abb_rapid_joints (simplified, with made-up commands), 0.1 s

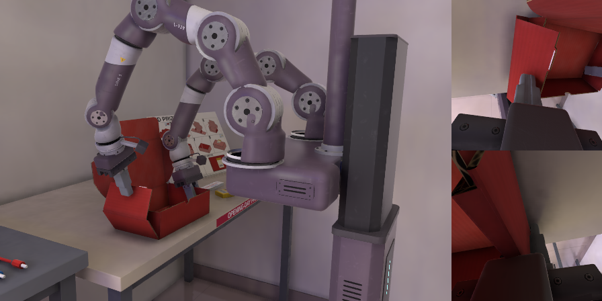R joints -12 52 27 76 6 47 7, 395 -102 25, -39 -1 -92, 0 -100 1, 13. L joints 11 26 30 96 35 37 -40, 429 182 136, -1 -35 -94, 0 -94 35, 0. Torso joints 727. Base. Camera -293 926 435, 49 -85 -18, -87 -50 2
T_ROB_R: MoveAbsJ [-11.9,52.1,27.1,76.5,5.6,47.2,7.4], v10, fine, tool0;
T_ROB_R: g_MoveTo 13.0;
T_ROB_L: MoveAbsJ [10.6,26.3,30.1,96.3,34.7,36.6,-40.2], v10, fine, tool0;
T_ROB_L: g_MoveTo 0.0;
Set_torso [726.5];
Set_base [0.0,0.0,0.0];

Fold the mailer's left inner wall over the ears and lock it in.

T_ROB_R: MoveAbsJ [-12.0,54.4,26.0,74.5,5.2,50.3,8.1], v100, fine, tool0;
T_ROB_R: g_MoveTo 3.6;
T_ROB_L: MoveAbsJ [9.1,27.1,32.3,95.4,41.3,37.0,-44.8], v200, fine, tool0;
T_ROB_L: g_MoveTo 40.0;
